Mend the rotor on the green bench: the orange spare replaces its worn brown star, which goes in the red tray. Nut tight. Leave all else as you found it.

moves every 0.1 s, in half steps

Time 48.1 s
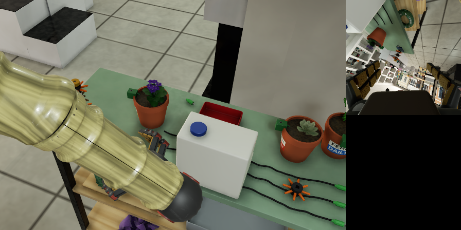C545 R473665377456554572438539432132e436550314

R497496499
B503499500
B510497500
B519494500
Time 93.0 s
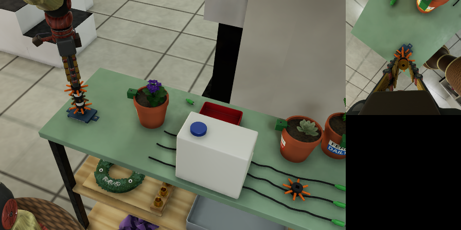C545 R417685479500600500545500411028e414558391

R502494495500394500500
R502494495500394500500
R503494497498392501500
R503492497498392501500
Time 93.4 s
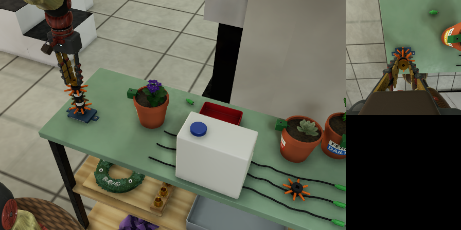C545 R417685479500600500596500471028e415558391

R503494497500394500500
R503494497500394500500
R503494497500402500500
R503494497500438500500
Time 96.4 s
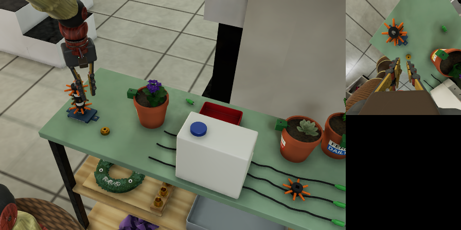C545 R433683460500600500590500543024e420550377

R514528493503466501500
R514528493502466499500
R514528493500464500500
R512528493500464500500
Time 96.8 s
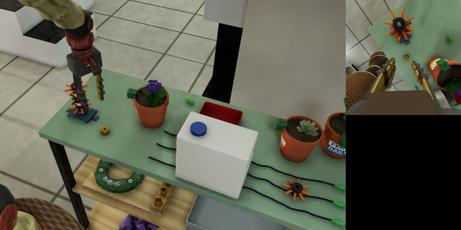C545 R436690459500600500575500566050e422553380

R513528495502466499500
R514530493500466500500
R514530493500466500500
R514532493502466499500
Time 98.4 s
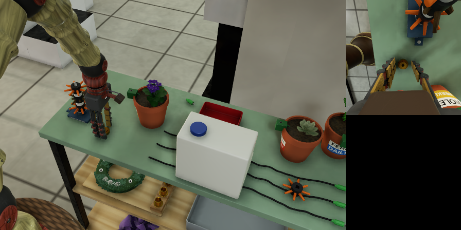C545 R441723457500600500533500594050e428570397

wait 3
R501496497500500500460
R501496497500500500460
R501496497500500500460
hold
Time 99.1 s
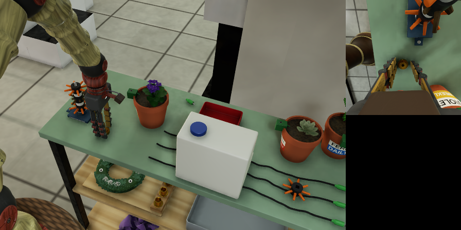C545 R441723457500600500533500594041e428570397

R501496497501500502460
R501496497501500502463
hold
hold
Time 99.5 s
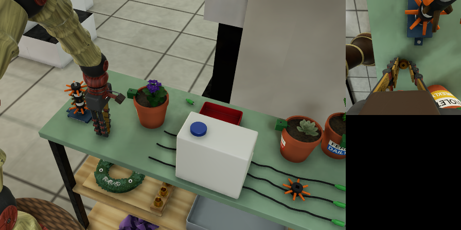C545 R442723457499600500533500594029e429570397

hold
hold
R499486498501498497500
R501468496502496493500
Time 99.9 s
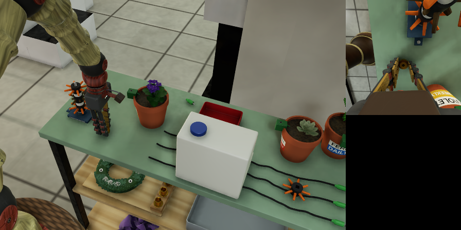C545 R442721458501600500532499595028e428569396

R500462494502494487500
R500472489503488478500
R500484489505482473500
R500488489506480470500
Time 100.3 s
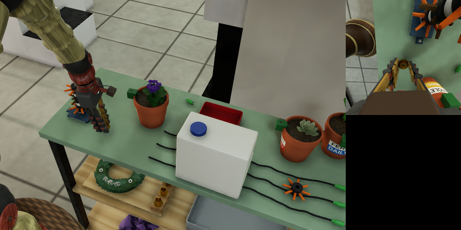C545 R442716456517598505522492597028e422565391

R500492489505482468500
R501494491507482468500
R500496489507480468500
R498496490505480468500
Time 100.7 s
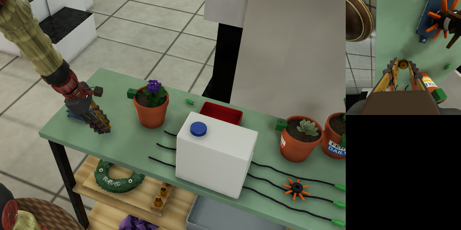C545 R442716454539591514504483599028e415566387

R498496490505480468500
R500498489507480468500
R500498489507482468500
R500496489505482468500
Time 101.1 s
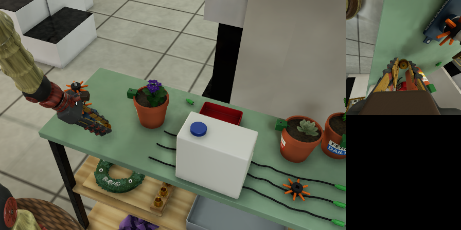C545 R441716452557578525486480597028e408571383

R500496489505480468500
R500498489505480468500
R498496490507480468500
R498496490507480468500
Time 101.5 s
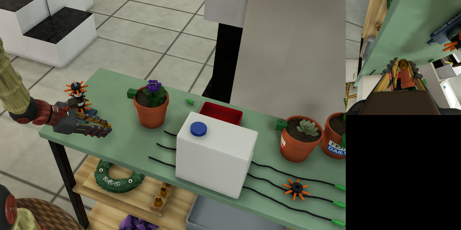C545 R441716451569561538467481592028e402578382

R498496490506482470500
R498498490506482470500
R500498489505480468500
R500498489507480468500
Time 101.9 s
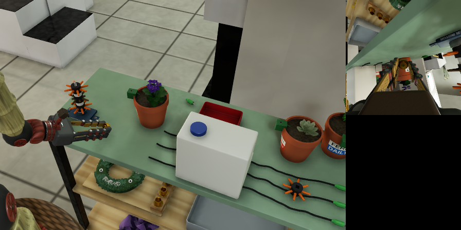C545 R441716449575542551450486585028e398586383

R498498490507482468500
R498500488505482468500
R498504490506482470500
R499506492507482472500
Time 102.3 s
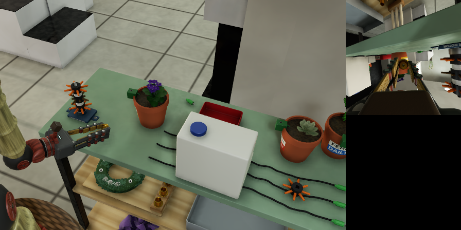C545 R440717448575522563437495577028e394598387

R499514492505486479500
R499524492502492487500
R500524494500496494500e493540522
R501512496e495518521
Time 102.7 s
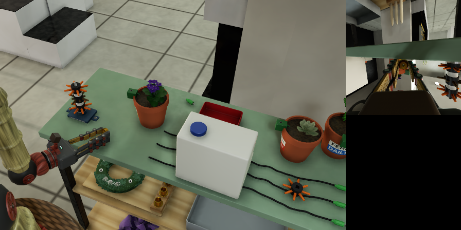C545 R440722447573514567432500573028e393608391

Re497506516
R501496497
hold
hold
hold
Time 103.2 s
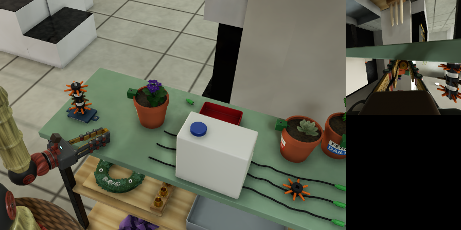C545 R440722447573514567432500573028e392609392

R499500498502500499500
R501502497
R501502497
R501502497
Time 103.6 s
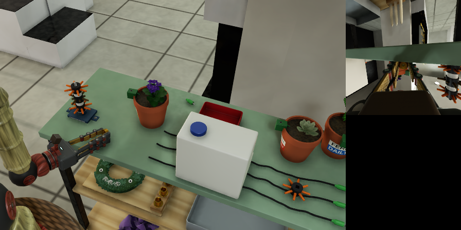C545 R440723447573513567432500574028e392610392

R501502497
R501502497
R501496497
hold
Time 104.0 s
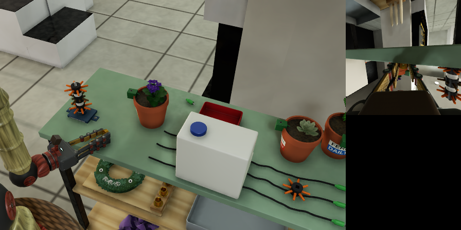C545 R440723447573513567432500573028e392611393

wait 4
R499496498500500500513
hold
hold
hold
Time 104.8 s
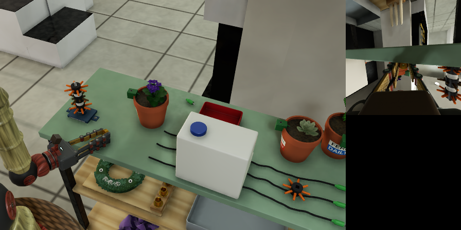C545 R440723447573514567432500574028e392610393

hold
R501498496
hold
hold
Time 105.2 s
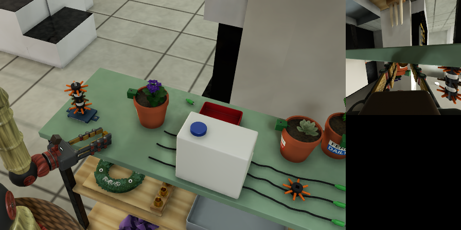C545 R440723447573514567432500573042e392610393

hold
hold
R501494497494500506504
R501490497488500515500
R501488497484500521500
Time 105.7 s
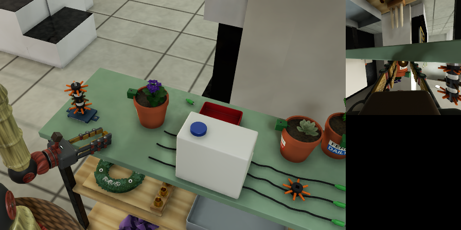C545 R440723447572520567432500573042e393605391

R502486499479500525500
R504488499475500526500
R502490499475500526500
R502492499476500528500
